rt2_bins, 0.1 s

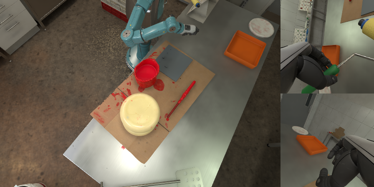R 422 -331 309, 24 36 -90, 91 23 34, 17, tips 17 24 107, 17 70 108, 6 44 74. L 487 81 377, 25 33 -91, -66 75 9, 16, tips 16 -29 124, 21 -59 125, 4 -60 125. Base. Camera 337 -1195 1160, -9 35 -93, 94 35 4

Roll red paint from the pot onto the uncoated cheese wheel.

0 128 128 128 128 128 128 208 128 128 128 128 128 128 128 128 128 128 131 130 130 130 130 252 128 128 128 128 128 128 128 128 128 128 128 128
